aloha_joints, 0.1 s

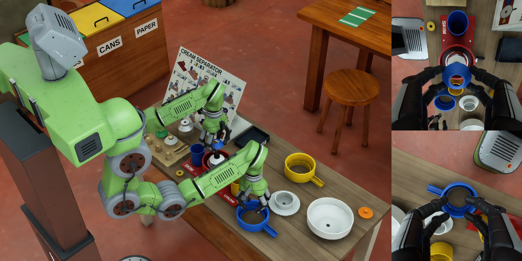R joints 18 -18 59 66 51 -136 -79, 453 -317 860, 0 0 -100, -39 92 0, 30, tips 19 -23 146, 18 23 147, -18 23 147, -18 -23 146. L joints -30 16 46 48 124 143 -26, 527 -56 933, 0 0 -100, 100 1 0, 45, tips 19 30 146, 18 -31 146, -18 -28 146, -18 28 146. Torso joints 734. Base. Camera -311 -1011 2174, 45 58 -68, 74 -66 -7
[-0.516, 0.282, 0.804, 0.844, 2.164, 2.495, -0.457, 0.36, 0.019, 0.030, 0.146, 0.018, -0.031, 0.146, -0.018, -0.028, 0.146, -0.018, 0.028, 0.146, 0.309, -0.308, 1.031, 1.147, 0.898, -2.381, -1.387, 0.24, 0.019, -0.023, 0.146, 0.018, 0.023, 0.147, -0.018, 0.023, 0.147, -0.018, -0.023, 0.146, 0.734, 0.000, 0.000, 0.000]

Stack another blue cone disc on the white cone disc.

[-0.516, 0.285, 0.773, 0.857, 2.186, 2.465, -0.435, 0.24, 0.019, 0.018, 0.144, 0.018, -0.014, 0.142, -0.018, -0.014, 0.143, -0.018, 0.013, 0.142, 0.309, -0.308, 1.031, 1.147, 0.898, -2.381, -1.387, 0.24, 0.019, -0.023, 0.147, 0.018, 0.023, 0.147, -0.018, 0.022, 0.146, -0.018, -0.023, 0.146, 0.734, 0.000, 0.000, 0.000]
